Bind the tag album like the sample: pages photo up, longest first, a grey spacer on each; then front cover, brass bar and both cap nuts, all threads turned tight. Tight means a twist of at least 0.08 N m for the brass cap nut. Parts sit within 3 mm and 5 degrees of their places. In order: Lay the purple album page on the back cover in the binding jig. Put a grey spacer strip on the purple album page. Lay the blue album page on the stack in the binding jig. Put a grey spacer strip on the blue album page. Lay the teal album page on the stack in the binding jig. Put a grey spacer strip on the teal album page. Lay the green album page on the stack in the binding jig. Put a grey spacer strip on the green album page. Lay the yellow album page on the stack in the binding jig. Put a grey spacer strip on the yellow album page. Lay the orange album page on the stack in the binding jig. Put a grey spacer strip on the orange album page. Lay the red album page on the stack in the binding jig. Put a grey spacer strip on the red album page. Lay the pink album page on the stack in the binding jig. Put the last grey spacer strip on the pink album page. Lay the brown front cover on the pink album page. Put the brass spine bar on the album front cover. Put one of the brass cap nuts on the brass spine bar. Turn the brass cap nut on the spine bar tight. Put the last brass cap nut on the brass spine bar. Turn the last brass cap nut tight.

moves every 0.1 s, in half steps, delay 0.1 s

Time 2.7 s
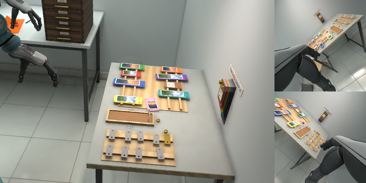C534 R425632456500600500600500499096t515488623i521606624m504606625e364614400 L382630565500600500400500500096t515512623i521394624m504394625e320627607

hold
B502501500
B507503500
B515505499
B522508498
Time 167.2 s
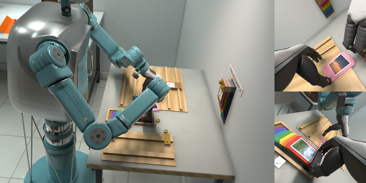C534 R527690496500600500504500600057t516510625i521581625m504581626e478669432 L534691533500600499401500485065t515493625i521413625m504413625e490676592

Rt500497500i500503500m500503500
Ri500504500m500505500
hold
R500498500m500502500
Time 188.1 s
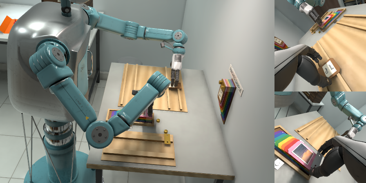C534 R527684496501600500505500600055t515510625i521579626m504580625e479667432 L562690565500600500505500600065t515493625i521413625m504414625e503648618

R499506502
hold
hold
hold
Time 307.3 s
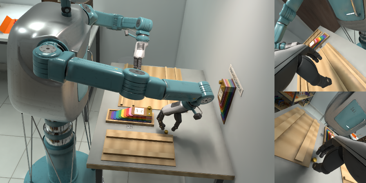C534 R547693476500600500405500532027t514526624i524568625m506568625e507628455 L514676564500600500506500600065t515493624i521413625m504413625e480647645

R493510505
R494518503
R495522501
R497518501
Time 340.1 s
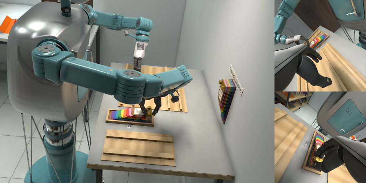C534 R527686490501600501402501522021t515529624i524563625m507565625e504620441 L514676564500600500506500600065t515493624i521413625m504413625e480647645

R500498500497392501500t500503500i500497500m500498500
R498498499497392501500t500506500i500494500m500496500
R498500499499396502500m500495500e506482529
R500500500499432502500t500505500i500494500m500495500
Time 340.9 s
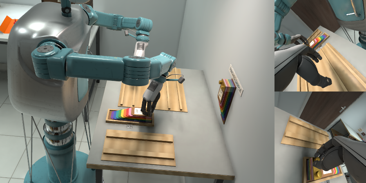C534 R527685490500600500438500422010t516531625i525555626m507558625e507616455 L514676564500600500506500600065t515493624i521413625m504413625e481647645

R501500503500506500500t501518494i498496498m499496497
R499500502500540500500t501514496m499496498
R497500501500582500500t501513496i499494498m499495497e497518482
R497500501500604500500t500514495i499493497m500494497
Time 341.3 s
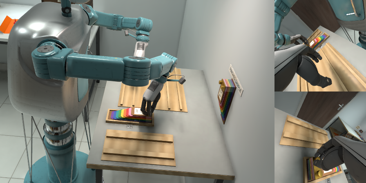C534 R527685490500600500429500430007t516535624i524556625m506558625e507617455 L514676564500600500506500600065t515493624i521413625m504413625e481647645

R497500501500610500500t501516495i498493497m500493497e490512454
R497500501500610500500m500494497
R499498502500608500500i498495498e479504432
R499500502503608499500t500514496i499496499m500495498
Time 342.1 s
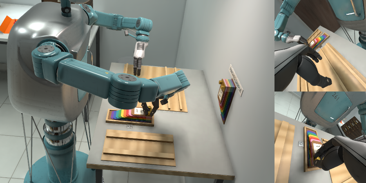C534 R527686490500600499431501573007t515535624i524554625m507558625e498620428 L514676563500600500506500600065t515493624i521413625m504413625e480647645

R503500502501608498500t501512496e446470434
R503500502503596499500t501511497m499495498
R503502499502580501500t501512497i498496499e474456478
R504500500500572500500t501515495i498495498m499492496
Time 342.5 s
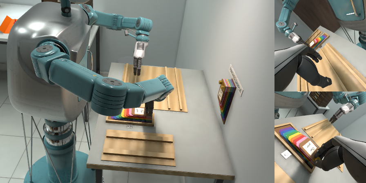C534 R527685491500600499501501600007t515535624i524555625m507559625e487614415 L514676564501600500506500600065t515493624i521413625m504413625e480647645

R504500500500564500500
R503500499500556500500i499494498e495468504
R503500499500552500500e492508490
R503500499500552500500e489536480
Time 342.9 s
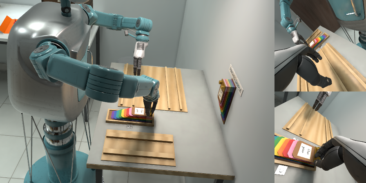C534 R527686491500600499547501589006t515536624i524555625m506559625e485603414 L514676564500600500506500600065t515493624i521413625m504413625e481647645

R503502499500564500500e492564482
R503502499498584499500t500510497i499497499m500494497e504574493
R504500498499598497500m500493497
R505500499501606498500t501512496i499497499m500492496
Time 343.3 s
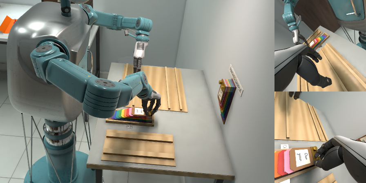C534 R527686491499600499582501557006t515536624i524554625m506559625e484615411 L514676564501600500506500600065t515493624i521413625m504413625e480647645

R504500498501610498500t502514495i498496498m500491496e558524567
R504502498498610499500t502515495i498495498e565510582
R502502497498608499500e560510591
R499500497497608501500e552502593
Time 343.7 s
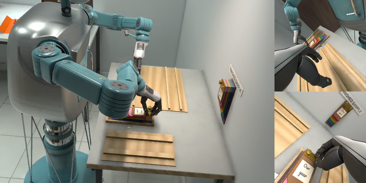C534 R527686491500600501598500481006t515535624i524554625m507559625e495621424 L514676564501600500506500600065t515493624i521413625m504413625e481647645

R499500497497608501500e546476596
R499502497497608501500t501513496i499497499m499492497e536450593
R499500497498570499500t503507498i499498499m499495498e519446562
R499500497501486498500t505501500i500499500m500499500e498456503
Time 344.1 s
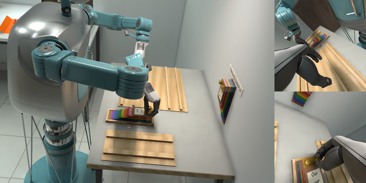C534 R528686491499600500555500416007t510535624i524555625m507559625e504616444 L514676564500600500506500600065t515493624i521413625m504413625e480647644

R499500497501420498500t506499500i499500500m501502500
R501500498500396500500t504499500i500501500m501503500e472470433
R502502501499392502500t502500499i500501499m500504500
R499500502500390500500t500499499i500502499m500504500e453478414
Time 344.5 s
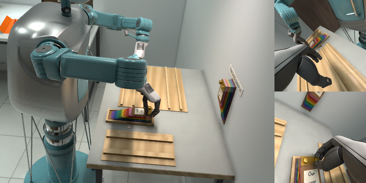C534 R528686490500600500582500442011t514532625i524557626m507559625e502608438 L514676563500600500506500600065t515493624i521413625m504413625e481647645

R499498502502390501500t500497500i500508500m500506501
R499498502502392501500t501496500i500509500m500507501
R499500502502394501500t501498500m500502500
R499500502500396500500i500502500
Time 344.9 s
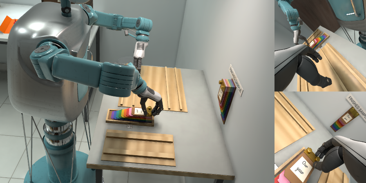C534 R527686490499600499598501518020t514529624i524563625m507565625e491605421 L514676564500600500506500600065t515493624i521413625m504413625e480647645

R499498502503404499500
R499498502503434499500i500497500m500499500 L499500497
R494498506503460499500i500494500 L499500495499500497500
R490500506502470501500 L497500494
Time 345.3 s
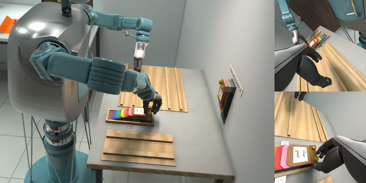C534 R529686490500600499568501573024t515528624i523569626m507565625e486598417 L514676563500600500506500600065t515493624i521413625m504413625e481647644

R490502506501472503500i501493499e511456537 L495500493499500497500
R491502504501474503500i501491498e508472526 L495500493500500496500
R488502505499474502500i501490498e502510497 L494500494
R485502505499472502500e495542469 L495500493499500497500
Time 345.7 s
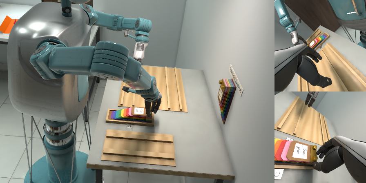C534 R529685490501600500553500585024t515528624i522569626m507565625e487590423 L514676562503600500506500600065t515493624i521413625m504413625e481648644

R484504504501470503500i502490497e492564458 L498500492500500496500
R481508505500454504500i502490497e495596458 L494502483500500493500
R479508504497434505500i502490497e500610468 L489502468500500493500
R475508499499420506500 L485504454501500491500
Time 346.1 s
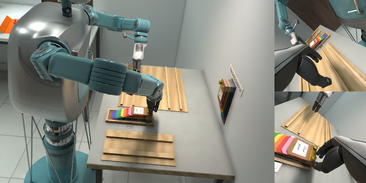C534 R531685491503600500532499595022t515528624i522566626m507565625e486603416 L513676559506600500506500600065t515493624i521413625m504413625e482649643

R470508499498404508500i503490497 L480506435500500488500
R466510499495390509500 L476508419498500487500
R460514497495384509500i504492498e553530568 L475508409499500486500
R486504496499388502500i501499500e553514580 L476508407499500486500
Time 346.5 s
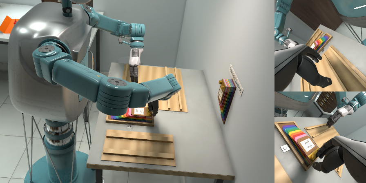C534 R529685491501600500468501595018t515528624i524560624m506562624e492618420 L510678546514599499506500600065t515493624i521413625m504413625e488654634

R498504499499388502500i501502501m500502501e551510588 L479510409498500487500
R499502502499388502500i500505502 L478510411498500487500
R497500501497390501500i499505502e538496589 L476510410498500487500
R497500498497392501500i499504501 L479510409498500487500
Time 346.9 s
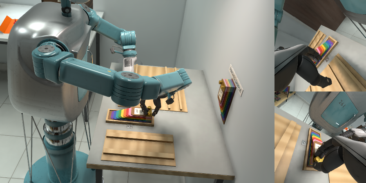C534 R527686491501600501409500542019t515528624i525560624m507564625e502620437 L505680526523597499506499600065t515493624i521413625m504413625e496661616

R498500499497392501500e520486572 L481516417497500489500
R498500499497392501500 L484522433500500493500
R500498500498392499500e509482544 L490532462
R500500500500400500500 L496538486
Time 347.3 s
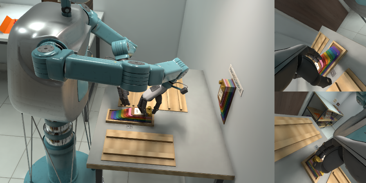C534 R527686490500600500407500464021t515528624i524564625m506565625e507618452 L502683508531595499505499600065t515493624i521413625m504413625e499665598

R500500500499436502500 L499530497
L500516500
hold
R500502500
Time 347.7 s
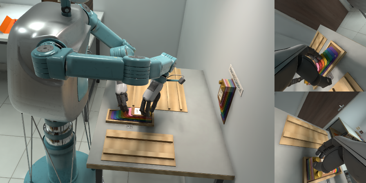C534 R527685490500600500435500424021t515528624i524564625m506565625e507616456 L501689506531595498505500600065t515493624i521413625m504414625e497668598

Lm501499501
R500502500500500500500t500500501
L501506503502500501500
Lm501498501
Rt500503500i500497500m500497500
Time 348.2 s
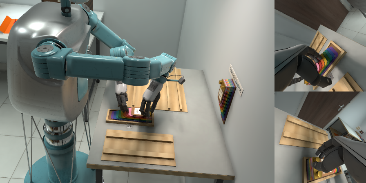C534 R527685490500600500435500424021t515529624i524564625m506565625e507616455 L501689506532595498505501600065t515493624i521413625m504414625e497668598

Rt500506500i500495500m500495500
Ri500495500m500495500 Lm501498502
Rt500506500i500495500m500495500
Rt500507499i500495500m500495500
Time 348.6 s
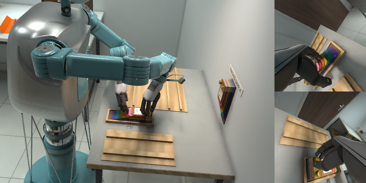C534 R527685490500600500435500424014t515532625i524560625m506561625e507615455 L501689506532595497505501600065t515493624i521413625m504413625e497668598

Rt500502499i500494500m500495500
Rt500504499i499498500m500499500 L502508501m502498501
Rt501512497i498496498m500497498
R501504498500500500500t502520493i498493496m499494496
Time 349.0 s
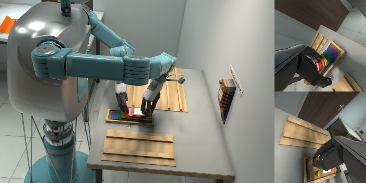C534 R527685490500600500435500424010t515532625i524557626m507557626e507615455 L501689506532595497505501600065t515493624i521413625m504413626e497668598

Rt503524491i498490496m499491495
Ri498490496
hold
Rm500491496
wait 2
R499504497500546500500e500506493 Lm500498500
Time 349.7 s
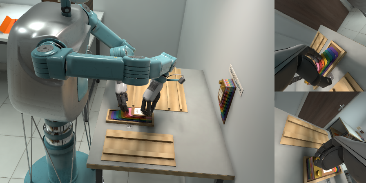C534 R527685491500600500435500424006t515535624i524556625m507557625e507615455 L501689506532595497505501600065t515493624i521413625m505413626e497668598

R499504497500592500500
R498504499499612502500
R498502499499612502500e489514452
R498502499500612500500
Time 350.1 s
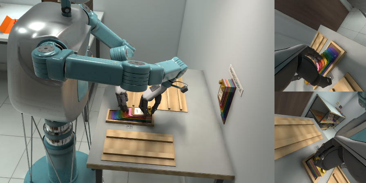C534 R527686490501600500403500477007t514535624i525556625m507557625e507618451 L501689506532595497505501600065t515493624i521413625m504413625e497668598

R499502502502606501500e477504429
R497502501502568501500 Lm501499501
R499502502502526501500
Rt509522492m499490495 Lm501498502
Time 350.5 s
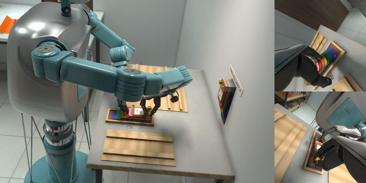C534 R527686490501600500407501536006t511535624i524555625m507558625e503619439 L501689506532595497505501600065t515493624i521413625m504413625e497668598

hold
R499502502500504500500
R499502502500516500500
R499500502500530500500
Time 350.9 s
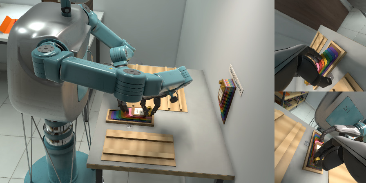C534 R527686490500600500408500539006t511535624i524555625m507557625e503619438 L501689506532595497505501600065t515493624i521413625m504413626e497668598

R499500502500558500500t510522492
R499502502500576500500e470494441
R500500500502554501500
Rt512522492i497490496m499493497
